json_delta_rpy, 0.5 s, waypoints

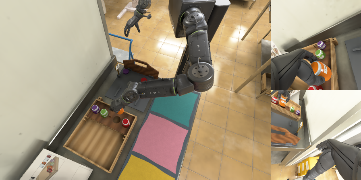R 378 -29 223, 0 0 -100, 92 39 0, 81, tips 13 -10 103, 18 89 104, 3 90 105, -11 90 102, -24 88 86. L 489 499 117, 0 0 -100, -99 -15 0, 38, tips 12 -9 104, 21 -60 106, 5 -60 105, -8 -35 47, -18 -35 43. Base. Camera 381 839 857, 0 -53 -85, -100 5 -3

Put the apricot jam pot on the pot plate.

{"right": {"position": {"x": 0.0, "y": 0.1, "z": -0.1}, "rotation": {"roll": 0.0, "pitch": 0.0, "yaw": -0.5}}, "left": {"position": {"x": 26.6, "y": 39.3, "z": -15.9}, "rotation": {"roll": 0.0, "pitch": -0.1, "yaw": 8.0}, "grip": 0.29, "thumb": {"thumb_x": 1.2, "thumb_y": -20.0, "thumb_z": -3.0}, "index": {"index_x": -1.5, "index_y": 9.0, "index_z": -2.1}, "middle": {"middle_x": -0.5, "middle_y": 9.2, "middle_z": -3.1}, "ring": {"ring_x": -0.3, "ring_y": 0.7, "ring_z": 0.6}, "little": {"little_x": 0.7, "little_y": 0.9, "little_z": -0.1}}}
